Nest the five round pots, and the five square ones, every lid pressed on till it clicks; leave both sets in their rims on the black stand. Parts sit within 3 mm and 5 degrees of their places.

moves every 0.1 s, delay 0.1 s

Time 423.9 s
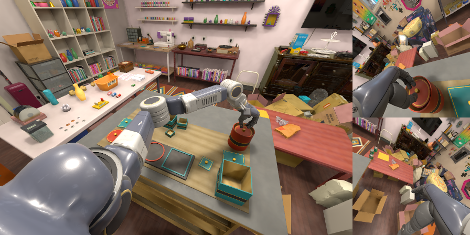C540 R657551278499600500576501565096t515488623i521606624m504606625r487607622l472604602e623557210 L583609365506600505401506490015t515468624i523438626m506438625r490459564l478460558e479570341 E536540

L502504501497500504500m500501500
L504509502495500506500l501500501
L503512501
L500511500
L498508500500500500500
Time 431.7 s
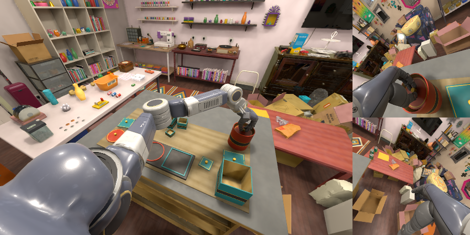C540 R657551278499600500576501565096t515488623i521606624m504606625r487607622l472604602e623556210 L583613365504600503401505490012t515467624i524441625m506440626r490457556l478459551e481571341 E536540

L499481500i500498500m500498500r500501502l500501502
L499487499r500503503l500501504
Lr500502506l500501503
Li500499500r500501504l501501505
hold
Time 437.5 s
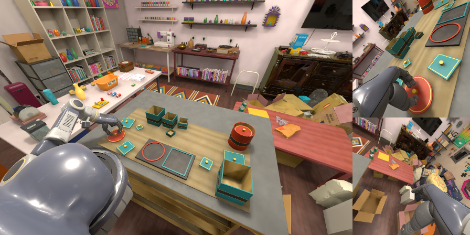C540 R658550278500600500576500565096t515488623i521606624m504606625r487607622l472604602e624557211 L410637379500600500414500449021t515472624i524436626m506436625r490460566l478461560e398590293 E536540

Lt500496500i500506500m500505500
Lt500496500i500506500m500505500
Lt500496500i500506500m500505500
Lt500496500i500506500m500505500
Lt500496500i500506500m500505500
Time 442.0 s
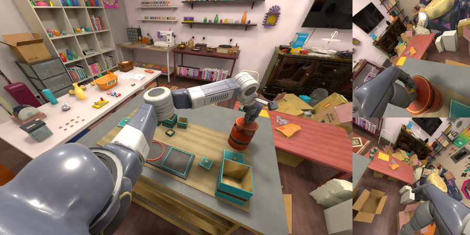C540 R657549278499600500576500565096t515488623i521606624m504606625r487607622l472604602e623556210 L584602365500600500414500449005t515465624i523447625m506445625r490457556l478458551e484561341 E536540

hold
hold
hold
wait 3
L497500500
hold
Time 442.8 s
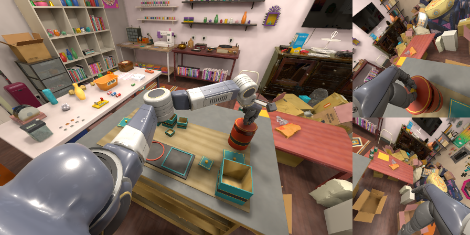C540 R657550278499600500576501565096t515488623i521606624m504606625r487607622l472604602e623556210 L584603365500600500414500449005t515465624i523447625m506445625r490457556l478458551e483562341 E536540

hold
hold
L499503499502500499500
L499507499503500497500
L498508499
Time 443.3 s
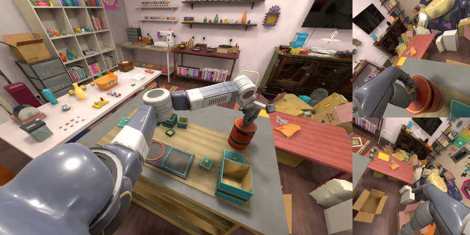C540 R657550278499600500576501565096t515488623i521606624m504606625r487607622l472604602e623556211 L584605366502600502414503449005t515465624i523447625m506445625r490457556l478458551e482563341 E536540

L498508499
L499506500
L499506499
L499506499
L498506499
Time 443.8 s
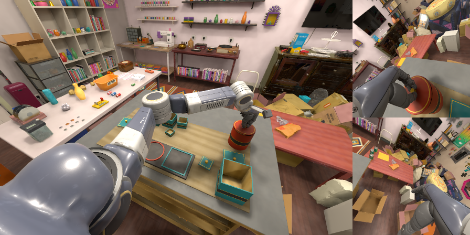C540 R657550278499600500576500565096t515488623i521606624m504606625r487607622l472604602e623556211 L584608366503600503414504449005t515465623i523447625m506445625r490457556l478458551e481565341 E536540

L498509499t499489497i500504499m500508497
L498512500t500488497i499505498m499509496
Lt500487496i499506497m499510495
Lt502487496i498508497m499509496
Lt502487496
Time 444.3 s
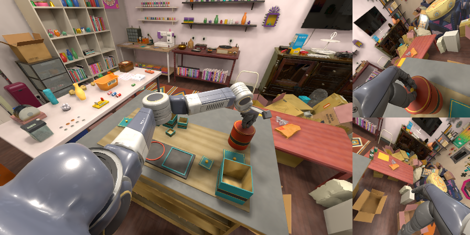C540 R658550278499600500576500565096t515488623i521606624m504606625r487607622l472604602e624556212 L584609366503600503414504449004t515464623i524447625m506444625r490457556l478458551e482566342 E536540

hold
L498510500
L498503500e499497500
L498496500500501500500
L498494499500507498500
L497495498499512496500t501488496i498505498m500506497
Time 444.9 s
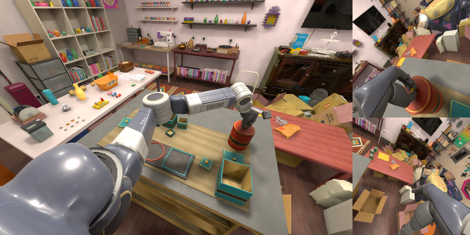C540 R657551278499600500576501565096t515488623i521606624m504606625r487607622l472604602e623557210 L584609365503600502413504451003t515465624i524448625m506445625r490457556l478458551e480566341 E536540

L497499498499509497500t500491497i499504498m500505498
L498503499
L499506500
L499507500
L499510500500500500500t500489497i498505498m500507497
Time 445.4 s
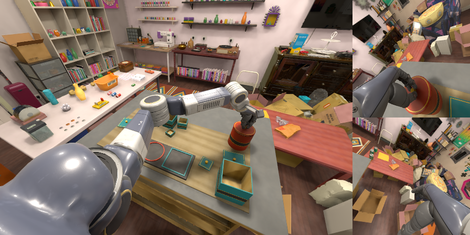C540 R657550278500600500576500565096t515488623i521606624m504606625r487607622l472604602e623557210 L584609365506600501409506460004t515464623i524447625m506444626r490457556l478458551e479569342 E536540

L499512500t500488496i498506498m500508496
L499513500t500487496i498507498m500509496
Lt501487496i498508497
hold
hold
L499507500
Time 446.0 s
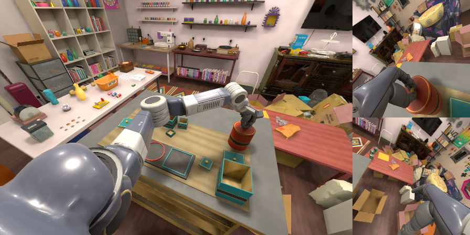C540 R658551278499600500576500565096t515488623i521606624m504606625r487607622l472604602e624557211 L584610366507600501409507460004t515464623i524447625m506444626r490457556l478458551e480569342 E536540

L499501499
L499496499
L498492499
L498490499t501489497i499506498m499507497e499494500
L498492499t501491497i499505498m500506497e501494500
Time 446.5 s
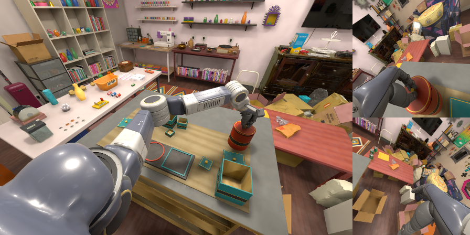C540 R657551278499600500576501565096t515488623i521606624m504606625r487607622l472604602e623556210 L584608365506600501409506460004t515464624i523447625m506444626r490457556l478458551e479567341 E536540

L498496499
hold
Lt500490497
hold
hold
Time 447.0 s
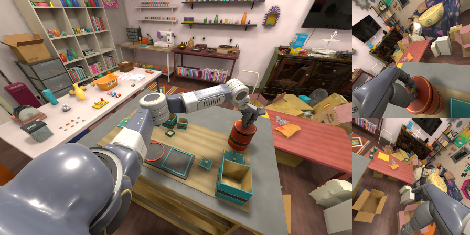C540 R657551278499600500576501565096t515488623i521606624m504606625r487607622l472604602e623557210 L584607365506600501409506460004t516465624i524447625m507444626r490457556l478458551e479567342 E536540

hold
L500502500502507500500
L501506501503513501500
L500508500502510501500
L499506499
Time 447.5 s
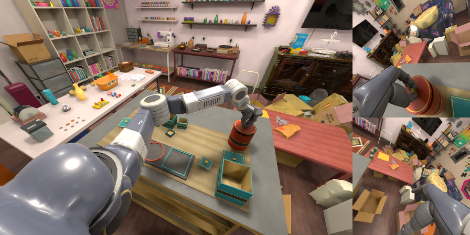C540 R657551278499600500576500565096t515488623i521606624m504606625r487607622l472604602e623557210 L584609366505600503404506472004t516465624i524447625m507444626r490457556l478458551e480569341 E536540

L498505499
L498506500
L498509500t501488496
L498512500t501487496m499507497
Lt501486495i498506498
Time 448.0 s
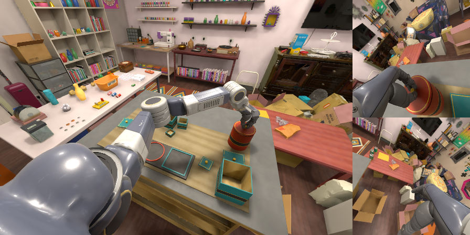C540 R657551278500600500576500565096t515488623i521606624m504606625r487607622l472604602e624557211 L585610366506600504404507472004t516464624i524447625m507444626r490457556l478458551e480570342 E536540

L499512500i498507497m499509496
hold
Lt501487496
L498511500
L498506500
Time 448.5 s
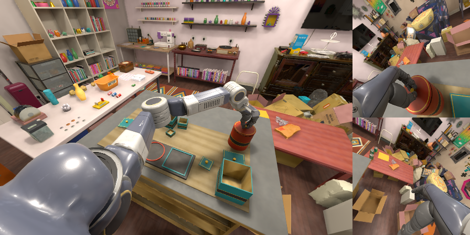C540 R658551278499600500576500565096t515488623i521606624m504606625r487607622l472604602e624557211 L585610366506600504404507472004t515464623i524448625m506444625r490457556l478458551e481570342 E536540

L498500500
L499495500
L498491500e501492501
L498490499t500491497i499504498m500505497
L497492499
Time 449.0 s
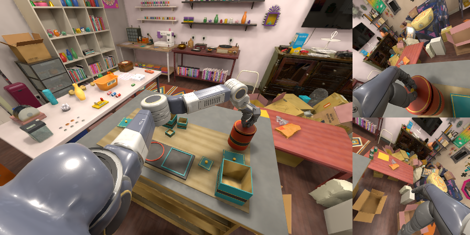C540 R657550278499600500576500565096t515488623i521606624m504606625r487607622l472604602e623556210 L584606366505600503404506472004t516465624i524447625m507444625r490457556l478458551e480567341 E536540

hold
Lm499506498
hold
L499499499
L499499499
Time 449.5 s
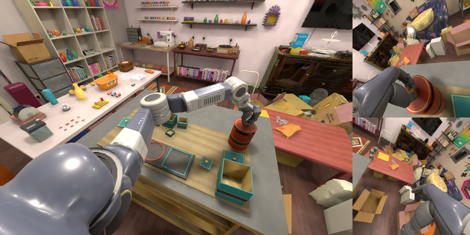C540 R657550278499600500576501565096t515488623i521606624m504606625r487607622l472604602e623556210 L584606366505600503404506472004t516465624i524447625m506444626r490457556l478458551e480566341 E536540

hold
L499500499500502500500
L499503499500508501500
L499507498501513502500
L499508499501509502500
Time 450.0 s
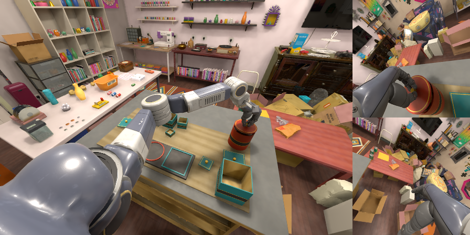C540 R657550278499600500576501565096t515488623i521606624m504606625r487607622l472604602e623556210 L584608365504600503401504484004t516465624i524447625m506444626r490457556l478458551e481568341 E536540

L498507499500503501500
L498505499
L498506499
L498509499t500489497i498505499m500507497
L498512499t501487496m500507496
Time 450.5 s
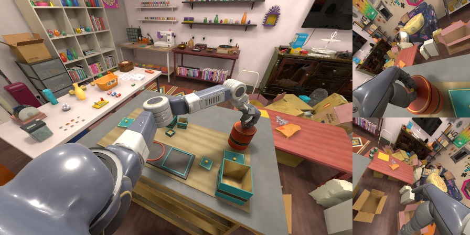C540 R657550278500600500576500565096t515488623i521606624m504606625r487607622l472604602e624556211 L585609366504600504401505485004t515465624i523448625m506444626r490457556l478458551e482570341 E536540

Lt501486495i498506498m500508496
hold
hold
L498506500i499506498
L498500500
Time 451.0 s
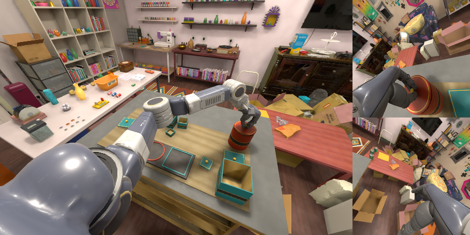C540 R658550278499600500576500565096t515488623i521606624m504606625r487607622l472604602e624556211 L585609366504600503401504485003t515465623i524448625m507444625r490457556l478458551e483570341 E536540

L498495500
L498491499
L498490498t500491497i498504498m499506497
L498492498
Le502495500
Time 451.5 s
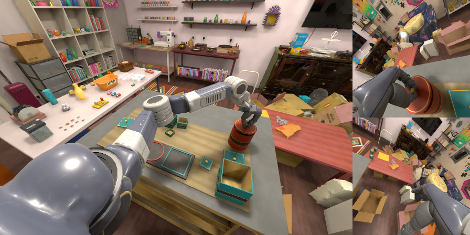C540 R657550278499600500576500565096t515488623i521606624m504606625r487607622l472604602e623556210 L584606365503600503401504485004t515465623i523448625m506445625r490457556l478458551e482568341 E536540

hold
hold
hold
hold
hold
L498503500500508499500
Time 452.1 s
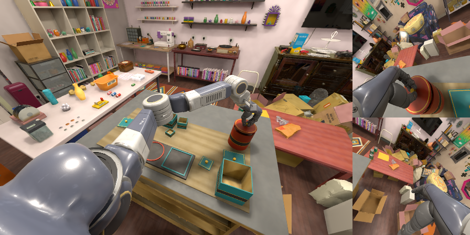C540 R657550278499600500576501565096t515488623i521606624m504606625r487607622l472604602e623556210 L584606365503600503401504485004t515465623i523448625m506445625r490457556l478458551e482567341 E536540

L498507500500514498500
L498508500500510499500
L499506500
L498506499
L498506499
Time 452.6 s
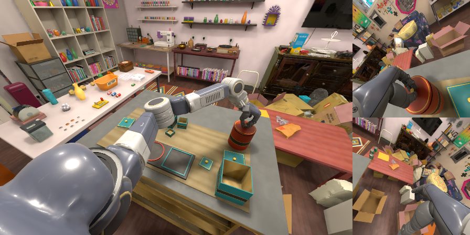C540 R657550278499600500576501565096t515488623i521606624m504606625r487607622l472604602e623556210 L584609365505600503400505499004t515465623i523448625m506445625r490457556l478458551e483571340 E536540

L498507500t500491498i499505498m500505498
L499509500t500490498i499506498
Lt500489497m500506498
Lt500487496i498507497m500507497
Li498508497m500508496
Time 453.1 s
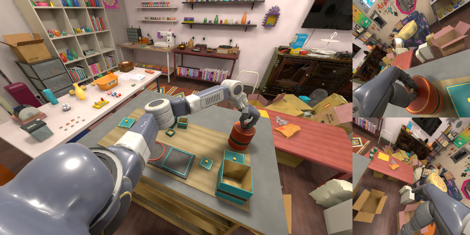C540 R657550278500600500576500565096t515488623i521606624m504606625r487607622l472604602e624556211 L585610366505600503400505498004t515464624i524448625m506444626r490457556l478458551e484571341 E536540

Lt500487496m500509496
hold
L498503500
L498497499
L495491499
L489484498t500488496i498507497m499507497
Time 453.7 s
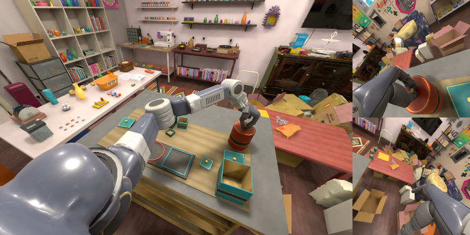C540 R657550278499600500576501565096t515488623i521606624m504606625r487607622l472604602e623556210 L583609365504600502400504498004t515465624i524448625m507444626r490457556l478458551e482571340 E536540

L477479496500499499500t500486495m499508496e479491506
L465479494500498499500i498507497e465493507
L456480494500497499500t501486495e457496506
L450482494500497499500e453500503
L448485493500497500500e452499500
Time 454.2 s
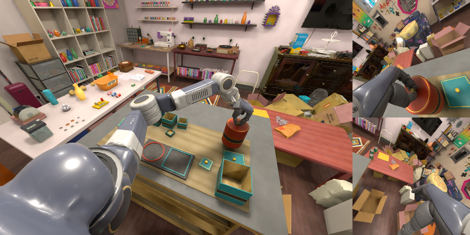C540 R657551277499600500576500565096t515488623i521606624m504606625r487607622l472604602e623557210 L568601363506600503400506495003t515465624i523448625m506444626r490457556l478458551e463569343 E536540

L447487492499496500500e451502496
L447489492499496500500e453502493
L446490493500497499500e454504489
L446491493500497499500e454505485
L446492492499497500500e456505482
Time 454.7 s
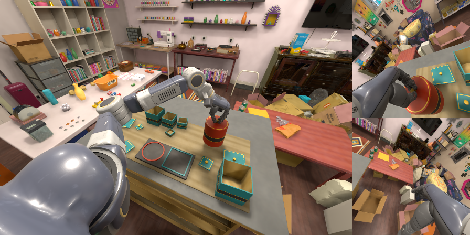C540 R657550278499600500576501565096t515488623i521606624m504606625r487607622l472604602e623556210 L537595359507600504401508488003t515465624i523448625m506444626r490457556l478458551e436571338 E536540

L446494492499497500500e458506479
L446494492500497500500e458507475
L446495493500496500500
L446496493499496499500
L446497492499497499500
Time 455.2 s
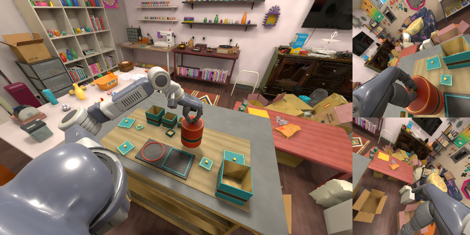C540 R657550278499600500576501565096t515488623i521606624m504606625r487607622l472604602e624556210 L511592355508600505402508481003t515465624i523448625m506444626r490457556l478458551e413576323 E536540

L446498492500497500500e470512464
L447500493500497500500e472511462
L447503493500497500500e476513460
L450506493500497500500e482514462
L455508493500497500500e490521466
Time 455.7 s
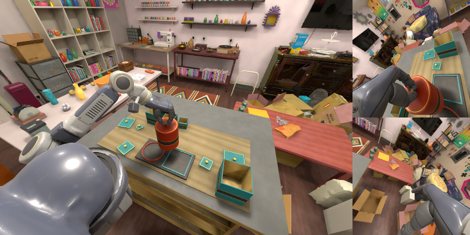C540 R657550278499600500576501565096t515488623i521606624m504606625r487607622l472604602e624556211 L480594351509599506404510475003t515465624i523448625m506444626r490457556l478458551e399584301 E536540

L467512494e501529478
L479516496499499500500e507530486
L490516499e509524494
L497513499e508517497
L500508499e507513500
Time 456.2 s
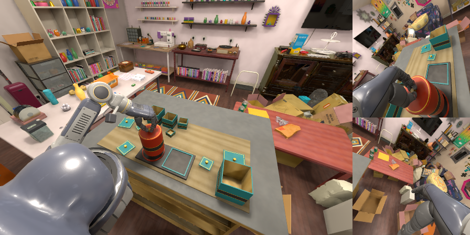C540 R658550278499600500576501565096t515488623i521606624m504606625r487607622l472604602e624556211 L469601350509599505404510473003t515465624i523448625m506444626r490457556l478458551e402598293 E536540

L500505498e507510502
L500502499e506509502
L500501499e505507502
Le503504502
hold
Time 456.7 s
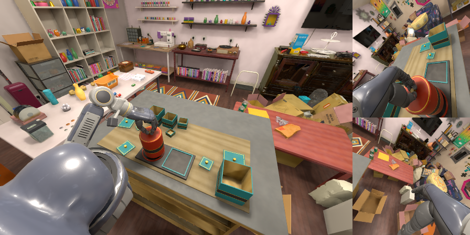C540 R658550278499600500576501565096t515488623i521606624m504606625r487607622l472604602e624557211 L469604350509599505404510473003t515465624i523448625m506444626r490457556l478458551e405602293 E536540

hold
hold
hold
L501499499
hold
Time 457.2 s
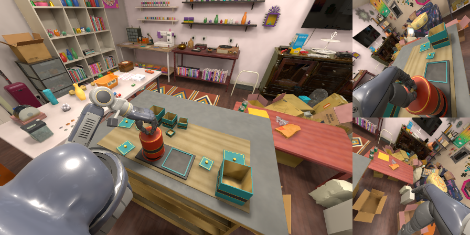C540 R658550278499600500576500565096t515488623i521606624m504606625r487607622l472604602e624556211 L469604350509599505404510473003t515465624i523448625m506444626r490457556l478458551e405602293 E536540

hold
hold
hold
hold
L498499498
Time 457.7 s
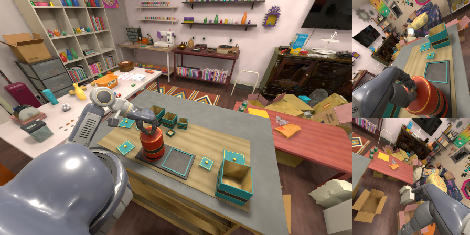C540 R658550278499600500576500565096t515488623i521606624m504606625r487607622l472604602e624556211 L470604350509599505404510473003t515465624i523448625m506444626r490457556l478458551e405602294 E536540

L496500498
L495500499
L496500499
L498502499
L499504499
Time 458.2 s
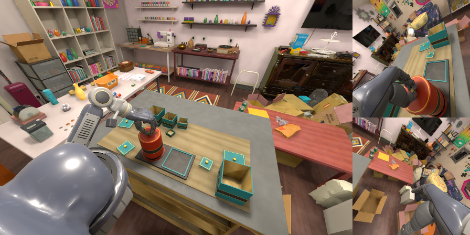C540 R658550278499600500576500565096t515488623i521606624m504606625r487607622l472604602e624556211 L468605350509599505404510473003t515465624i523448625m506444626r490457556l478458551e405603292 E536540

L499504499
L500504499
L502503499t502486496i498508497
L503502499
L502501499
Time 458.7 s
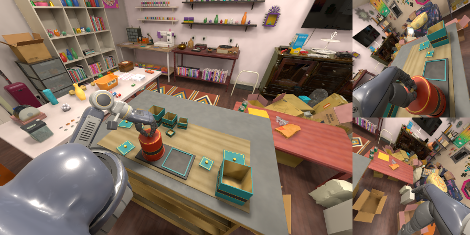C540 R658550278499600500576500565096t515488623i521606624m504606625r487607622l472604602e624556211 L469607350509599505404510473003t515464624i524448625m506444626r490457556l478458551e406605292 E536540

hold
L500500499
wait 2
Lt501493498i499505498m500505498
L499499499t500501500i500501500m500501500
L499498499t500502500i500498500m500499500
L499497499t500503500i500497500m500497500
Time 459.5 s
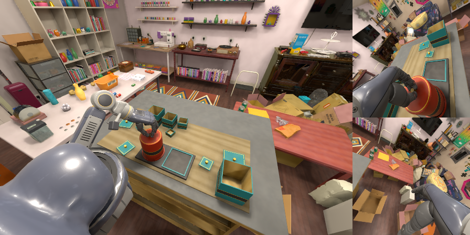C540 R658550278499600500576501565096t515488623i521606624m504606625r487607622l472604602e624556211 L469607350509600505404510473007t515466624i524447626m506442627r490457556l478458551e406605292 E536540

L500494499t500503500i500496500m500496500
L499490500t500507500i501488500m500491499r500501502l500501501
L496488505t500513500i499482499m500486499r500503503l501503503
L492488512t500510500i499485500m500489499r500501505l500501504
L485494523499500501500i499492500r500501503l500501503e496485513
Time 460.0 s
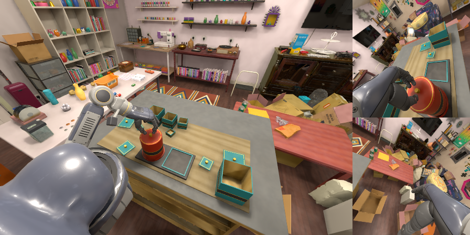C540 R658550278499600500576500565096t515488623i521606624m504606625r487607622l472604602e624556211 L467602353509599505404510473033t515477624i524430625m506429625r490459559l478460553e405601295 E536540

L478502533499500502500r500500502l500501506e498484516
L475508539499500502500r500499504e501486517
L475512540499500502500r500500504e503488518
L475515539500500503500e504489518
L476518538500500503500e506490519
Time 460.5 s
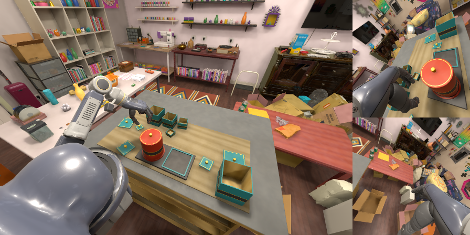C540 R658550278500600500576500565096t515488623i521606624m504606625r487607622l472604602e624557210 L455607373505600502404505473036t515479624i524428625m506428625r490459564l478461559e405594304 E536540

L477520537499500502500r500501501e508490519
L477523536499500502500e509489520
L478526534500499502500r500501501
L480529531500499502500r500500501
L486530522500500502500
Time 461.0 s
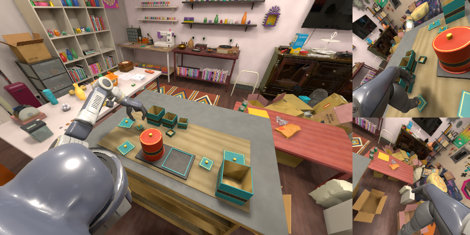C540 R658550278500600500576500565096t515488623i521606624m504606625r487607622l472604602e624557210 L442623394502600500404501472036t515479624i524428625m506428625r490460566l478461559e411589315 E536540

L491527513
L495521505
L499513501
L500507499
hold
